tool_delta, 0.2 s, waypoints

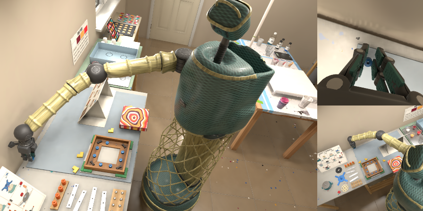R -563 1204 720, -12 99 1, 7 0 100, 18. Base. Camera 2067, 11 68 72, 99 -16 0

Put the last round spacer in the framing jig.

R484508467501500493482 B500500500
